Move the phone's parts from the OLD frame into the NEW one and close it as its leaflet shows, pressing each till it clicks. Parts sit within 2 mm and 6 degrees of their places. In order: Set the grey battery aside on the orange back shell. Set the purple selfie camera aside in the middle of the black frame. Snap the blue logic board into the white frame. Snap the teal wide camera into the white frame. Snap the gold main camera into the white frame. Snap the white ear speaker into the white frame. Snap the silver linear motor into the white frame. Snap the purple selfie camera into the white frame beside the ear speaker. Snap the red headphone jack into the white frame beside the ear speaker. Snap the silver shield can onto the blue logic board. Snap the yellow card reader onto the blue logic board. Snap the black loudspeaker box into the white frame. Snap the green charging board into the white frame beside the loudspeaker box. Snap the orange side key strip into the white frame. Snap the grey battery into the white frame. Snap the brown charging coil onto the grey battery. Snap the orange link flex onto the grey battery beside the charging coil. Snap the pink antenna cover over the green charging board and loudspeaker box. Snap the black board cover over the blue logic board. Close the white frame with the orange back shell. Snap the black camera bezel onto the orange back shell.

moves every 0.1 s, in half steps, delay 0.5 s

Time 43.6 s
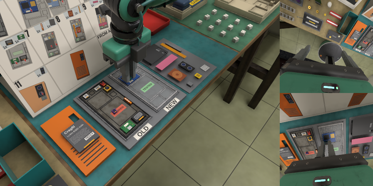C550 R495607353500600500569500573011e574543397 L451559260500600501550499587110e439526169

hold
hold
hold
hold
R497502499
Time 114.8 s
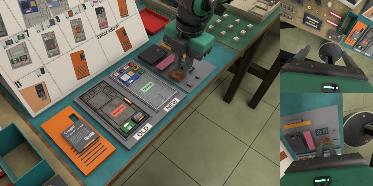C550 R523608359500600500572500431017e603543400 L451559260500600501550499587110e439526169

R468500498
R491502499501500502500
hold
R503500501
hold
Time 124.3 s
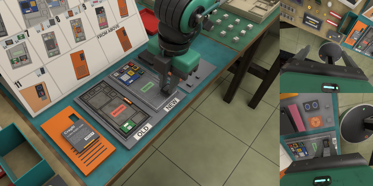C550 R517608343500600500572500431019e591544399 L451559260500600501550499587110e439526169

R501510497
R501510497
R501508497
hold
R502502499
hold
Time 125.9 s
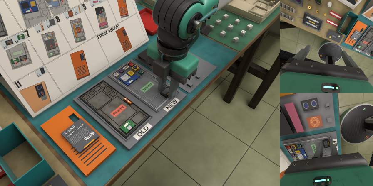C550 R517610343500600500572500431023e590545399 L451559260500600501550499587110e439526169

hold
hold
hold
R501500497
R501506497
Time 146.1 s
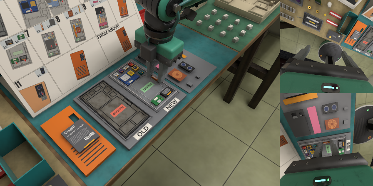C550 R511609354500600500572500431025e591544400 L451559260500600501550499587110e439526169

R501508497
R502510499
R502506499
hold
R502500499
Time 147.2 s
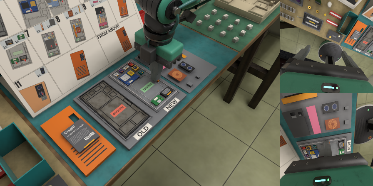C550 R510610354500600500572500431000e591545400 L451559259500600501550499587110e439526169

hold
R483498481500500500540
R461496461500500500540e437496494
R442496442500500500540e411496488
R430498431501500502540e395498479
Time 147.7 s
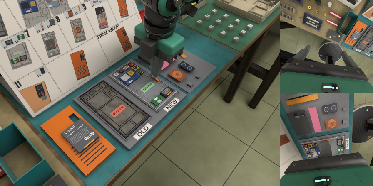C550 R510606354500600500572500431000e591543400 L451559260500600501550499587110e439526169

R421500419501500502531e381500469
R415500413
R412502410500500500500
R412504412
R418504416
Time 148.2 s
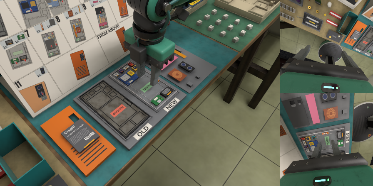C550 R501606345500600500572500431052e574543397 L451559260500600501550499587110e439526169

R425504424
R439504439
R455504454e448498459
R477506476e473500476 Le498508505
R494504494
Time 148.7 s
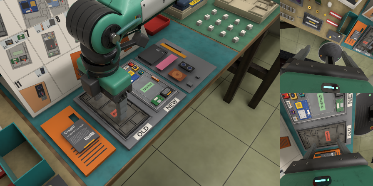C550 R477607322501600500572499431073e543544383 L450559259500600501550499587110e439526169

hold
hold
R502498499
hold
hold
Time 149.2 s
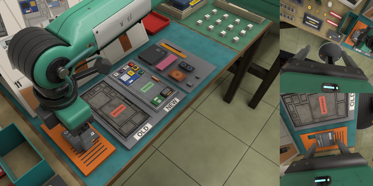C550 R465608310501600500572500431073e531545374 L450559259500600501550499586110e439526170

hold
hold
hold
R503498501
hold
R504498501
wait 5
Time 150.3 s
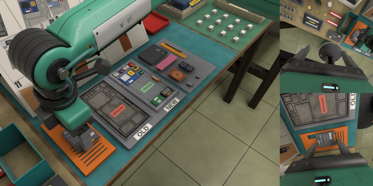C550 R465609310500600500572500431073e531545375 L450559259500600501550499587110e439527169

R501504502
R501510502
R501512502
R503510501
R503506501
R502504499
R502502499
hold
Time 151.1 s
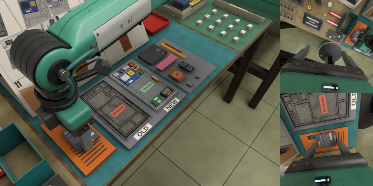C550 R465610310500600500572500431073e531545375 L450559259500600501550499587110e439527169

hold
R503498501501500502496
hold
R502498499500500500496
hold
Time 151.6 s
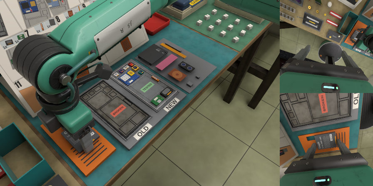C550 R465612310500600500572500431073e531547375 L450559259500600501550499587110e439527169

R502498499500500500496
hold
R503498501500500500496
R503498501500500500505
hold
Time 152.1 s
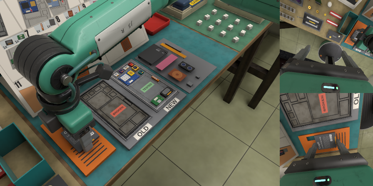C550 R465612310500600500572500431068e531547375 L451559259500600501550499587110e439527169

R502498499
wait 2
R502492499
R502486499
R502482499
R505482502
R518484515
R534490531
R550492546
R562494557
R571494566
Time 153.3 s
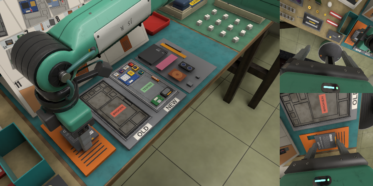C550 R465610310500600500572500431067e531546375 L450559259500600501550499587110e439527169

R577496571
R577496571
R577498571
R573498566e590492535
R565500560 Le501496502
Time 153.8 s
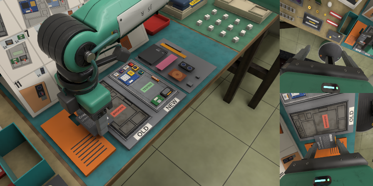C550 R476607321499600500572501431067e547544386 L451559259500600501550499587110e439527169

R553500549
R542502536
R524504519
R508504506
hold
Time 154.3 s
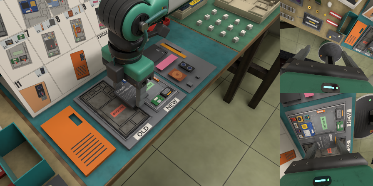C550 R495607338499600500572501431067e568543395 L451559259500600501550499587110e439527169

hold
hold
hold
hold
hold
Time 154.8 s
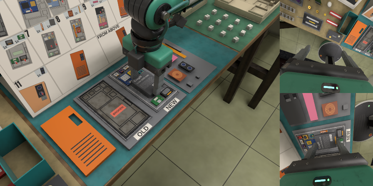C550 R503608347500600500572500431067e580543398 L451559260500600501550499587110e439526169

hold
R499498498
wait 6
R503502497
R505506496
R503508497
R502506499
R502504499
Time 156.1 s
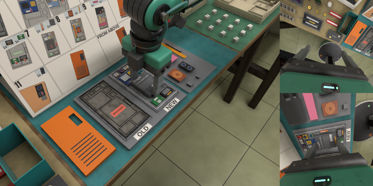C550 R503608347500600500572500431067e580544398 L451559260500600501550499587110e439526169

hold
hold
hold
R501500497500500500514
R501500497500500500504
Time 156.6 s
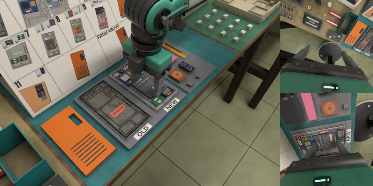C550 R504610346500600500572500431067e580544398 L451559260500600501550499587110e439526169

R501496497500500500496
R502486499
R500484500
R502490499500500500495
hold
hold
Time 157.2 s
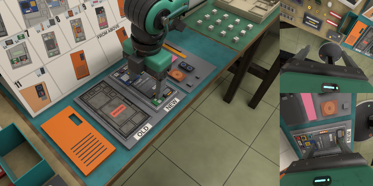C550 R504610346500600500572500431072e580544398 L451559260500600501550499587110e439526169

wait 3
R506498504500500500473
R511500509
R509502508
R505506502
R502510499
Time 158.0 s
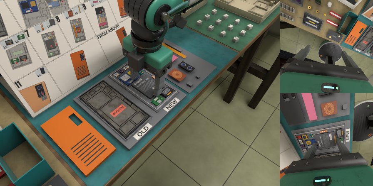C550 R504608346500600500572500431071e580544398 L451559260500600501550499587110e439526169

R501510497
hold
hold
R501498497
R502488499
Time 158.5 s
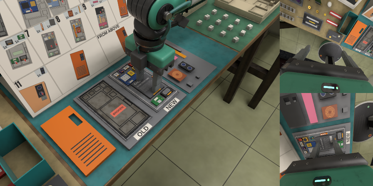C550 R505609348500600500572500431044e582544399 L451559260500600501550499587110e439526169

R502478499
R501472497
R501482497
hold
hold
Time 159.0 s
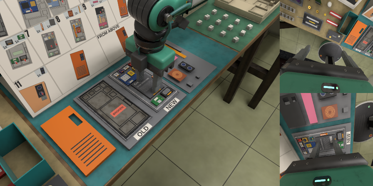C550 R505610348500600500572500431044e583544399 L451559260500600501550499587110e439526169

R524498513500500500505
R550496527
R571502539
R581508544
R573514540
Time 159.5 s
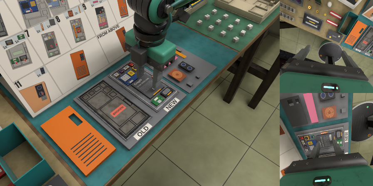C550 R505606348500600500572500431044e583543399 L451559259500600501550499587110e439526169

R557516531
R534514518
R513508506
R502504499
hold
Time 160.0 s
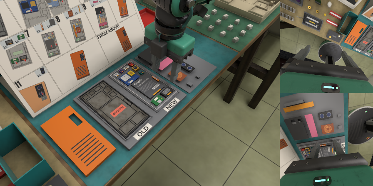C550 R518606356500600500572500431049e600544400 L451559260500600501550499587110e439526169

R501498497
hold
hold
hold
R501502497
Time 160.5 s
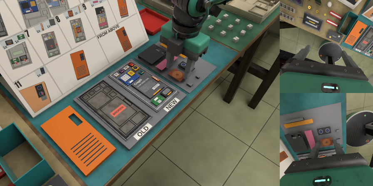C550 R526610360500600500572500431049e611545399 L451559260500600501550499587110e439526169

R501508496
R501510497e492496501
R499508498
R499504498
R501504497
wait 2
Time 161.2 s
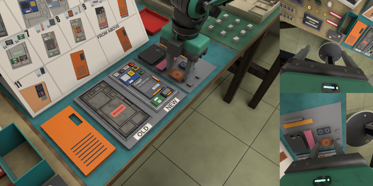C550 R526611360500600500572500431049e610545399 L451559260500600501550499587110e439526169

hold
R502498499500500500497
hold
R502498499500500500497
hold
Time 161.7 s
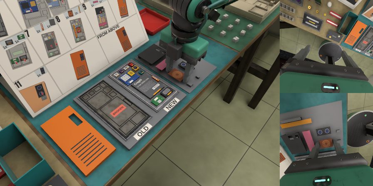C550 R526613360500600500572500431049e610545399 L451559260500600501550499587110e439526169

R499498498500500500497
hold
hold
hold
R501492497
R501486497
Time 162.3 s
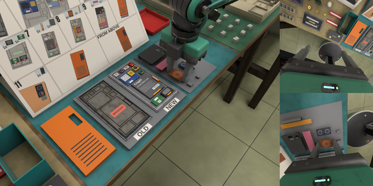C550 R526613360500600500572500431044e610545399 L451559260500600501550499587110e439526169

R502482499
R499482496
R478486486
R457490474
R437492465
R427490460
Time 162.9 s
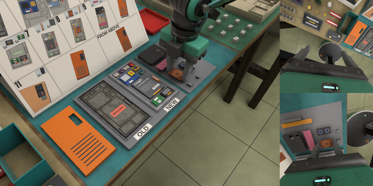C550 R526611360500600500572500431043e610544399 L451559260500600501550499587110e439526169

R434490461
R449492469e428494495
R471496483
R491500492
R502502499
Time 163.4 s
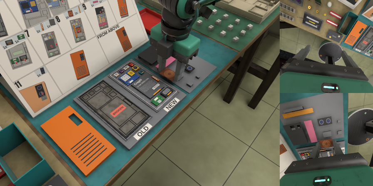C550 R518608356500600500572499431043e599544400 L451559260500600501550499587110e439526169

hold
hold
hold
hold
R502502499
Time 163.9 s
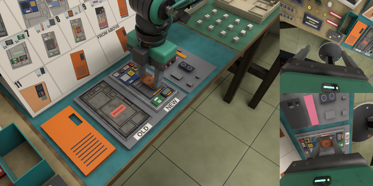C550 R506607349500600500572499431043e584543399 L451559260500600501550499587110e439526169

R503508501
R503508501
R502506499
R501504497
hold
hold
